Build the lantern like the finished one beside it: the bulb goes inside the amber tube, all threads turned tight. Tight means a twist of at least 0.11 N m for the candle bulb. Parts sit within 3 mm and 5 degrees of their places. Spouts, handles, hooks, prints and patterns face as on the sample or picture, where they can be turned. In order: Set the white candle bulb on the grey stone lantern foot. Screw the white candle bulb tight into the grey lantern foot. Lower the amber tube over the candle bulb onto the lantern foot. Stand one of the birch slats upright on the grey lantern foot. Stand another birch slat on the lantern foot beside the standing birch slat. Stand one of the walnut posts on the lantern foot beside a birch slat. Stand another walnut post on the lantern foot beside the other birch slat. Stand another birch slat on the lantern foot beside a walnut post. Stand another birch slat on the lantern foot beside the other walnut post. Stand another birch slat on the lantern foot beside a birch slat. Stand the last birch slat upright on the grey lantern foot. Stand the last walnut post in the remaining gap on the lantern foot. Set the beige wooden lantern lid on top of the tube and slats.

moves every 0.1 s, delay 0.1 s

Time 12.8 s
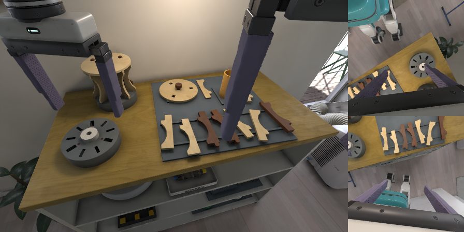C545 R530541275500600500599500484128e599493254 L451559310500600500401500516128e387496271 E509544

hold
R500498500 L500498500
R500491500e500491500 L500491500e500491500
R500483500e500482500 L500483500e500482500
R500477500e500478500 L500477500e500478500
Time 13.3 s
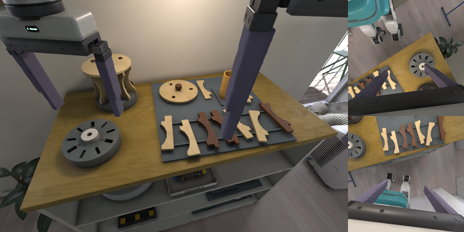C545 R530540275500600500599500484128e599493254 L451559310500600500401500516128e387495271 E509544

R500474500e499478500 L500474500e501477499
R500477500e499478500 L500476500e501478499
R500479500e500479500 L500479500e500480500
R500480500e500480500 L500481500e500480500
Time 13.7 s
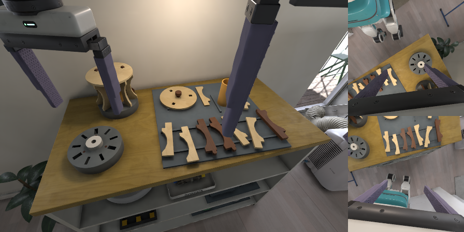C545 R530539275500600500599500484128e599493254 L451557310500600500401500516128e387495271 E509544

R500480500e500480500 L500481500e500480500
R500484500e501481500 L500484500e499482501
R500492500e502487501 L500492500e499488501
hold
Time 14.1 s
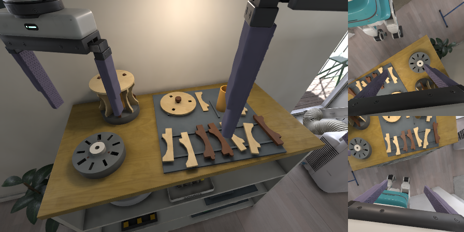C545 R530540275500600500599500484128e599493254 L451559310500600500401500516128e387495271 E509544

hold
hold
hold
R503502501 L496500498
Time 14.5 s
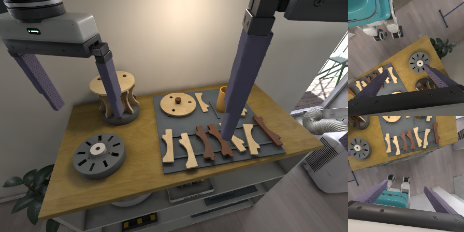C545 R530541275500600500599500484128e599493254 L451559310500600500401500516128e387496271 E509544

R507507503 L491502495
R514513505 L484505490
R520519508 L477507485
R526524511 L469509481
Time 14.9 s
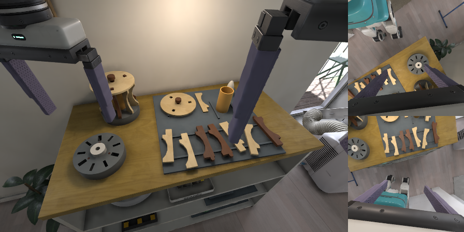C545 R536546277500600500599500484128e605498253 L444561305500600500401500516128e380500266 E509544

R530528513 L465511479
R532530513 L467510480
R532530513 L473508483
R528527511 L481506488
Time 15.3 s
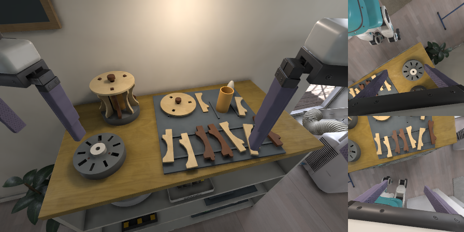C545 R550559283499600500599500484128e615509250 L430566297501600501401501516128e368513256 E509544

R523522509e512513490 L488504493
R516514507 L494502497
R509508504
R504504502
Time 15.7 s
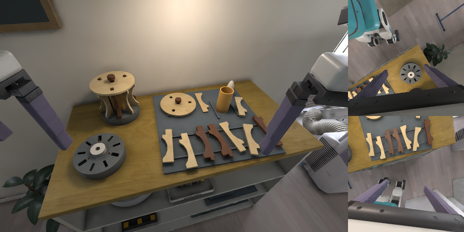C545 R557566286500600500599500484128e619514246 L427567295500600500401500516128e366517254 E509544

hold
hold
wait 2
B504500495
B514500482
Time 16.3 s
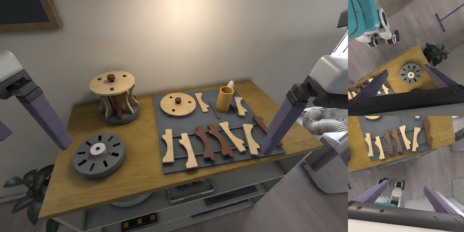C545 R557567286500600500599500484128e619514246 L427567295500600500401500516128e366517256 E509544

B525499469
R502501502 B527499466
B519500476
B507500493
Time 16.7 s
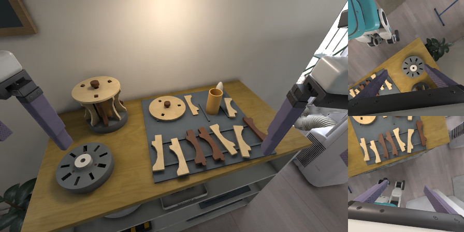C545 R557567286500600500599500484128e619514245 L427567295500600500401500516128e366516255 E509544

R498498497 B501500509
B500500521
B502500532
R499501501 L499500500 B504500542
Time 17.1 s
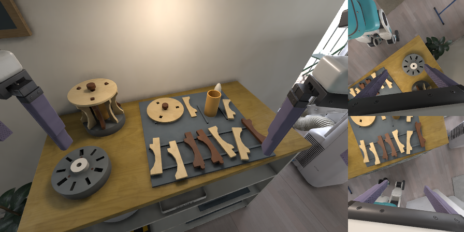C545 R557567286500600500599500484128e619514248 L427567295500600500401500516128e365517253 E509544

B505500550
R499500500 B505500558
R500500501 B506500565
B507501571
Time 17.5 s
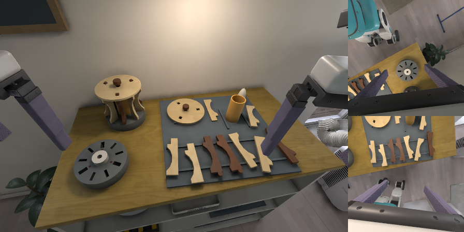C545 R557567286500600500599500484128e618514250 L427567295500600500401500516128e365517251 E509544

B507501574
R499500500 B507500576
B507500577
B507501576
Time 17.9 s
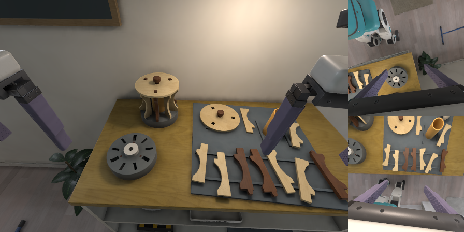C545 R557567286500600500599500484128e618514251 L427567295500600500401500516128e365517251 E509544

B507501573
B507500569
B506500563
B505500555
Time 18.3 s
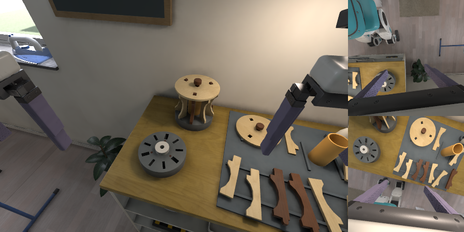C545 R557567286500600500599500484128e618514250 L427567295500600500401500516128e365517252 E509544

B504500547
B503500538
B503500527
L501500500 B502500516
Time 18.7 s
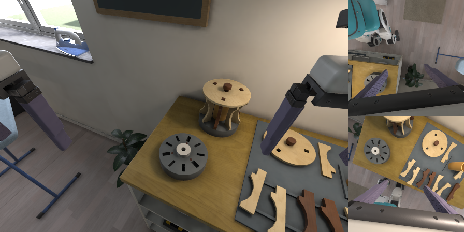C545 R557567286500600500599500484128e619514248 L427567295500600500401500516128e366517253 E509544

R501500499
L501500500
hold
hold
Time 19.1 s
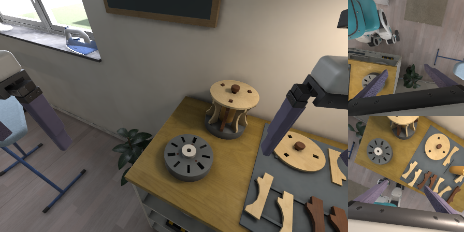C545 R557567286500600500599500484128e619514246 L427567295500600500401500516128e366517255 E509544

R500500501
hold
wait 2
E490501
E465505
